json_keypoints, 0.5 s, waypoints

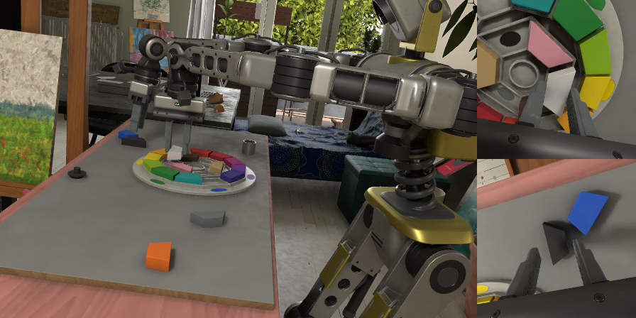R 628 -271 966, 13 1 -99, -23 -97 -4, 43. L 527 -83 967, 0 0 -100, 98 -19 0, 28. Base. Camera 576 956 1266, -18 -94 -29, -98 15 12
{"right": {"points": [612.2, -272.8, 1085.2, 635.2, -240.6, 967.6, 620.6, -302.1, 964.9]}, "left": {"points": [527.4, -83.0, 1086.9, 550.6, -87.6, 966.8, 503.6, -78.4, 966.9]}, "base": [0.0, 0.0, 0.000]}

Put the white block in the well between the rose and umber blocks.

{"right": {"points": [611.9, -272.0, 1072.1, 635.1, -240.0, 954.5, 620.3, -301.4, 951.9]}, "left": {"points": [527.5, -81.8, 1078.2, 550.3, -86.4, 958.3, 505.2, -77.7, 958.2]}}
